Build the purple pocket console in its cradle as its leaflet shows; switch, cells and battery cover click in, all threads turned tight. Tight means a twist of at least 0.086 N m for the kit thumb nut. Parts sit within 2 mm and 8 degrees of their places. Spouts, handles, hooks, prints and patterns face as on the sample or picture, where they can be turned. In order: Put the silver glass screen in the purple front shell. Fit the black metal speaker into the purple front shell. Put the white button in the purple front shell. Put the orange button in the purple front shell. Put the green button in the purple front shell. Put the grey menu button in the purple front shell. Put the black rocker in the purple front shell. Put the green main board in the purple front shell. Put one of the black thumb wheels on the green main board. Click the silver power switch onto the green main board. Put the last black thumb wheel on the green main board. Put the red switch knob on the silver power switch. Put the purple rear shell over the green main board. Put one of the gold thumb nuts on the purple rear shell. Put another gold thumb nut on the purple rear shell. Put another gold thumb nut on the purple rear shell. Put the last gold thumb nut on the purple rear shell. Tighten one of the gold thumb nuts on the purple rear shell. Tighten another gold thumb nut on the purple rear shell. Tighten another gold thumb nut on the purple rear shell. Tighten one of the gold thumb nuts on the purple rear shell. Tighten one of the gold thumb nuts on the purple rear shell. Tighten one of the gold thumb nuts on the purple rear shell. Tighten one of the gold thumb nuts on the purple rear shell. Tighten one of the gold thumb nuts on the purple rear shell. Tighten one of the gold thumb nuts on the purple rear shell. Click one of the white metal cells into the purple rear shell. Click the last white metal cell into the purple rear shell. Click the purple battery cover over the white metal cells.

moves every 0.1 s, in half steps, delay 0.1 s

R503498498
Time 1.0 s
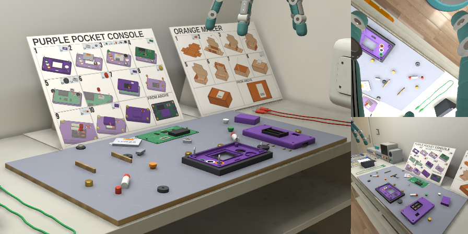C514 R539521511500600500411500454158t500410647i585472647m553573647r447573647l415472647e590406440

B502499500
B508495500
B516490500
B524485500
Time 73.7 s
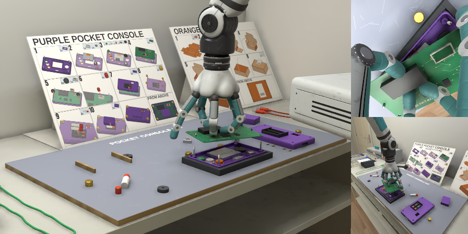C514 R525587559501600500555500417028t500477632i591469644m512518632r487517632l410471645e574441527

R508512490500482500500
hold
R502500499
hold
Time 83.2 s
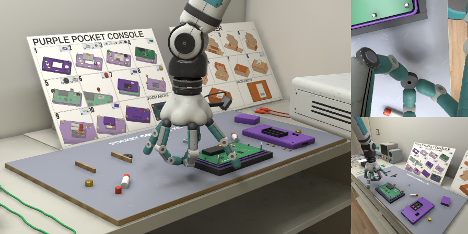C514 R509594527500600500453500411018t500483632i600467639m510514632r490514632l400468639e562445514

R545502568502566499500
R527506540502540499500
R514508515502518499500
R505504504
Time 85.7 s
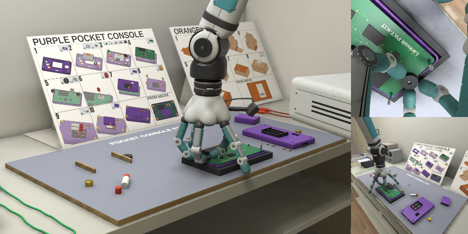C514 R519598542500600500416500447025t500479632i600467640m512516633r488517633l400468639e564446523

hold
R503496501
R503490501
R502484499i504499497l496499497
R503482498i508497494m500501500l492497494
R503484498i510497492l490496492
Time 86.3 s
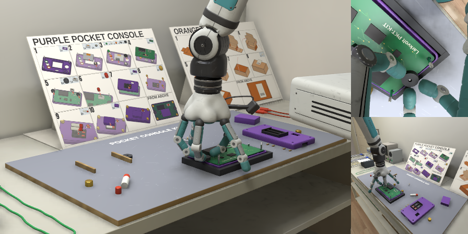C514 R519597543500600500416500446025t500479632i600467639m512516633r488517633l400468639e565445522

R502488499i509497493l492497493
Ri506498495l494498495
hold
R503498501i501500499
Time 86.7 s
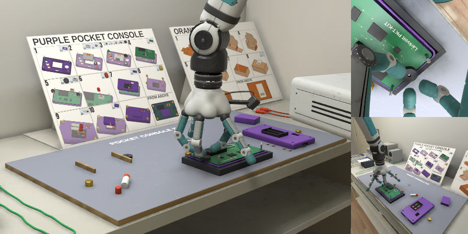C514 R519594542500600500415500447026t500479632i611464630m512517633r488517633l389464631e566443521

Ri501500499
R503496501498502501500t500502500m499499500r501499500
R500490504498508501500t500502499m499498499r501499499
R500482514500518500500t500502499i499500501r501498499l503501503
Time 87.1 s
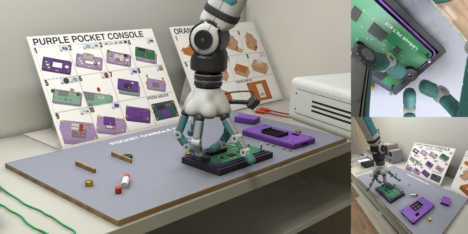C514 R519594542500600500415500447026t500479632i611464631m512517633r488517633l387463629e567443522

R496476538500546500500t500501500i503499497m500499500r500499500l500500499
R492476559500574500500t500500501i503499497
R488484576500594500500i503499497
R487494584500604500500l496499496
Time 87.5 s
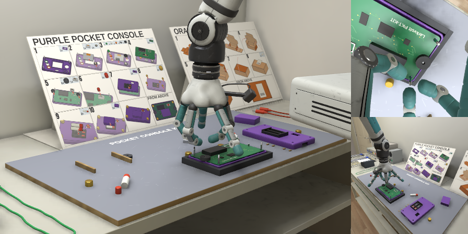C514 R517590550500600500403500478023t500481632i611464631m511516632r488515632l390464632e569443524

R485500589500608500500l496499496
R485500589500608500500
R487498588502608499500
R487500588502606499500
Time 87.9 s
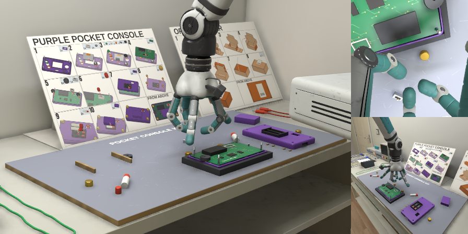C514 R514589569500600499416500554023t500480633i611464631m512516633r488516633l390465632e567447533

R489516580500596500500
R490532567500580500500
R494532544502554499500
R498524523503528501500
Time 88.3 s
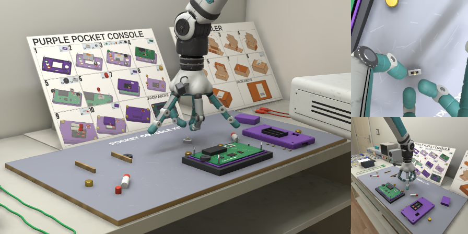C514 R511593587500600499472501596023t500480633i611464631m512516633r488515633l390465632e564455543

R501512506501510502500
hold
R502498499501500502500
hold
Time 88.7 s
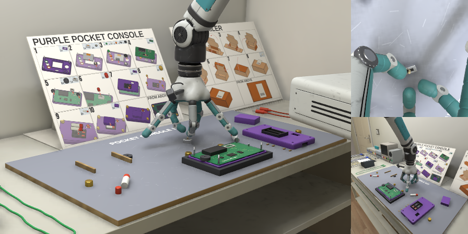C514 R510597590500600499485501599023t500480633i611464631m512516633r488515633l390465632e562458545

hold
R501504497500500500500
R501510497500502500500
R502518499
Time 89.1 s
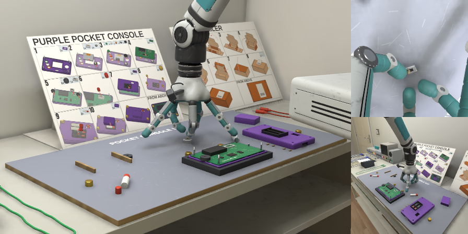C514 R510597590500600500485500599023t500480633i611464631m512516633r488516633l390465632e562458545

R502520499
R502518499
R502512499
hold
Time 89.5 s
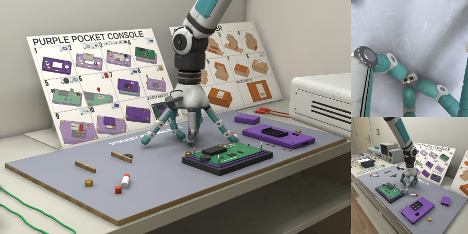C514 R510601589500600499486501599023t500480633i611464631m512516633r488515633l390465632e560461547

hold
hold
Rt500504500m498497500r502497500l497499497
Rt500505500m497496500r503496500
Rt500505500m497496500r503496500
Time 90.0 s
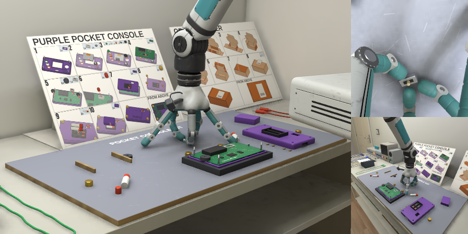C514 R510602589500600500486500599020t500482633i611464631m511515633r489514633l390465632e560461547

Rt500505500m497496500r503496500
Rt500505500m497496500r503496500
Rt500501500m497496500r503496500
Rt500502498i501500499m499499498r501499498
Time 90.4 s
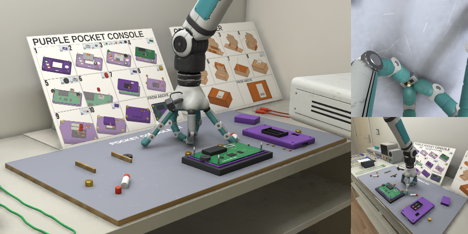C514 R510602590500600500486500599011t500487633i611464631m508511633r492511633l391465632e560461547

Ri499500501l499499499
R502500499i498501502l500499500
Rl501500500
R502494499
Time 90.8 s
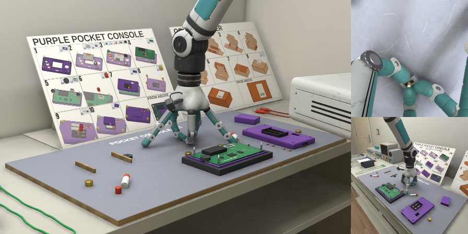C514 R510602590500600500486500599011t500487633i610464632m508512633r492511632l391464632e560462547

R504490500
R510478494500494500500t500501499i499500501m500498499r500498499l503501503
R520458483500486500500
R537446465500474500500
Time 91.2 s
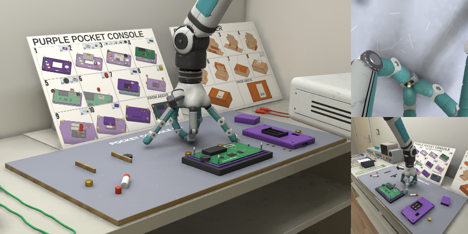C514 R511599589500600500482500598011t500487632i609465633m508512632r492511632l392465634e561460546

R557446448500460500500l500500499
R570458435500450500500
R574476430500446500500
R568496436500450500500
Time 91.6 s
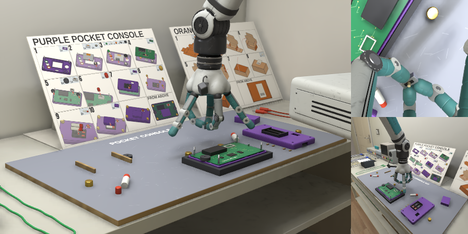C514 R523589577500600500453500588011t500487632i609465633m508511632r492511632l396466637e570448538

R555514449500458500500
R538524467499472498500
R520524483499488498500
R508516495500496500500
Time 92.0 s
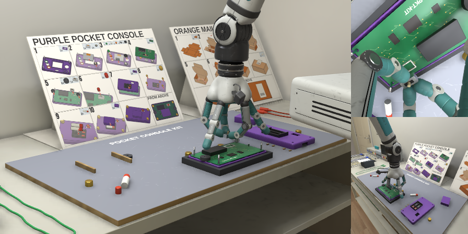C514 R533593567500600500431500572011t500487632i609465633m508511632r492511632l397466638e575443533

hold
hold
R502498499
hold
R502502499500498500500
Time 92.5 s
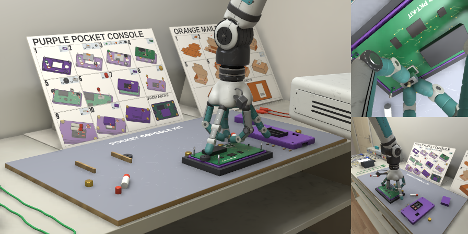C514 R534594567500600500430500572011t500487632i609465633m508511632r492511632l397466638e574444534

R503506498500496500500
R503508498500496500500
R503508498
R502506499
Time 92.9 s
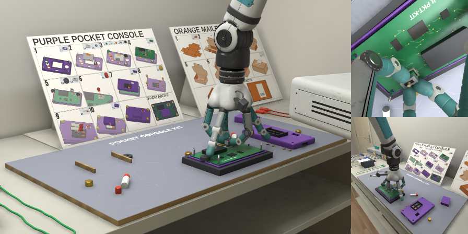C514 R534596567500600500429500570011t500487632i609465633m508511632r492511632l397466638e573445534

hold
R504500500500500500500
R504500500
hold
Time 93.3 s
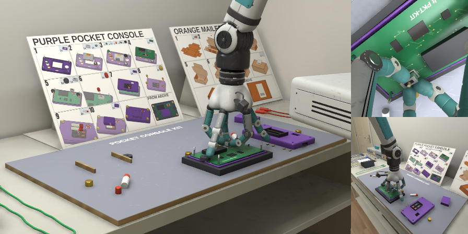C514 R534597567500600499429500570011t500487632i609464632m508511632r492511632l397466638e572445535

R502500499
Rt500501500m500499500r500499500l497499498
Rt500499500i499500500m500499500r500499500l499500500
Ri499500500m500501500r500501500
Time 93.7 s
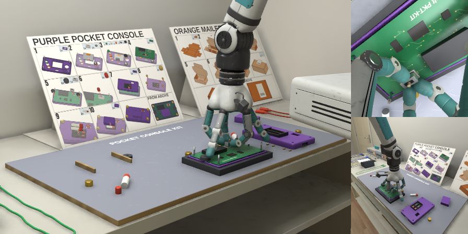C514 R534597567500600499429500570011t500487633i609464632m508511633r492511633l396466637e572445535

Ri501500500m501501500r499501500
Rt500499500m501502500r499502500
Rt500498500i501500499
Rt500497500m502502500r498502500
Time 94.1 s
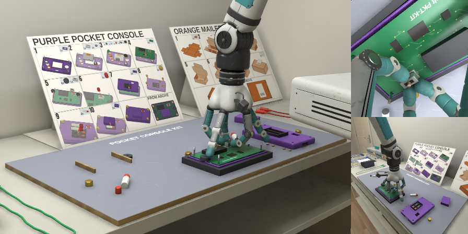C514 R534597567500600499429500570014t500485633i610464632m509513633r491512633l398467638e572445535

Ri502499498
hold
hold
R502496499i497501503
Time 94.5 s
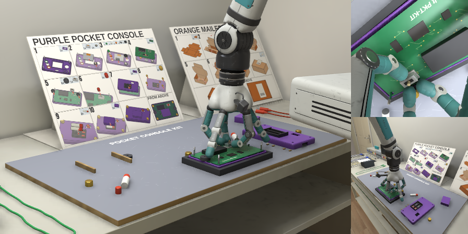C514 R534597567500600500429500570019t500483633i612464630m510514633r490514633l398467638e572445535

R503494501
R503490501i498501502
R502488499l497499497
R505486497i501500499l495498496
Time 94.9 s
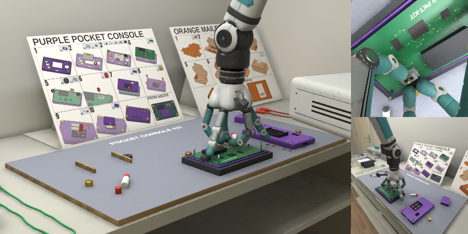C514 R534596567500600500429500570019t500483633i609464633m510514633r490514633l398467638e573445535

R508486495i503499498
R511490491i503499497l496499497
R513496487l495499496
R511500488l496499496
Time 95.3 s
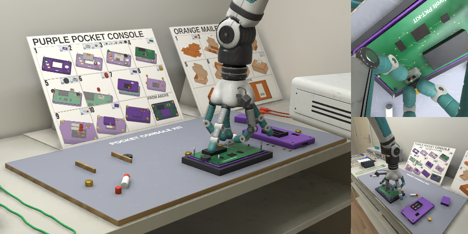C514 R535594565500600500429500570019t500483633i611464631m510514633r490514633l394465635e575443533

R509500492i503499497l496499496
R507500496l496499497
Rl493498493
Rl494498494
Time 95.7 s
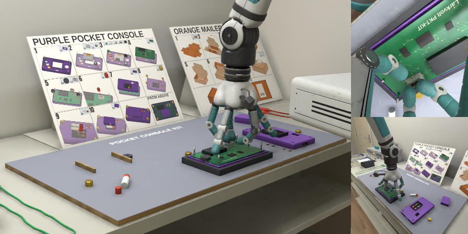C514 R537594564500600500429500570019t500483633i611464631m510514633r490514633l392465633e575442532

Rl497499497
hold
R503500501
R503506501
R502510499
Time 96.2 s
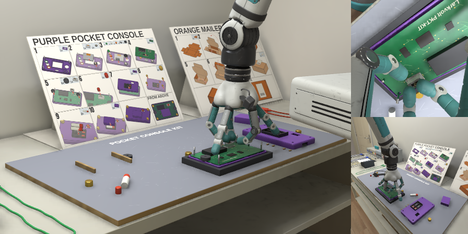C514 R537594564500600500429500570019t500483633i611464631m510514633r490514633l387464629e575442533

R502510499
R502510499
R503514498
R505516497r500502502
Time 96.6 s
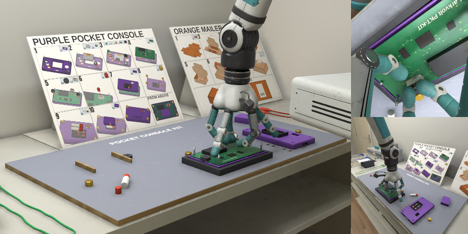C514 R536596564500600500429500570018t500483633i611464631m510513631r489513631l387464629e574443533

R505520497m501503503r500503503
R507524496m501504504r500504504
R507526496m501505506r501505506
R508526495r501506507
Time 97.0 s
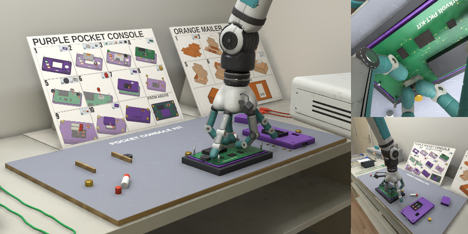C514 R536597565499600501429498570016t500483633i611464631m510511628r489511628l387464629e573444534

Rm501507508r501508508
R507522493m501508509r501509509
R507514493m501509510r501510510
R507506493m501510510r501511510
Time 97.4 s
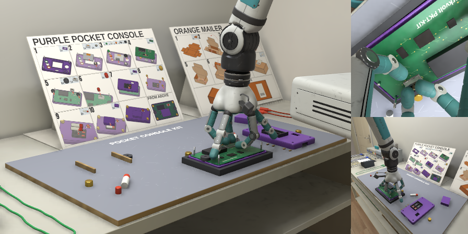C514 R536597565498600501429498570016t500483633i611464631m510511628r489511628l387464629e573444534

R507496496m502510510r501511510
R503490498
R502490499
R502494499r499505503
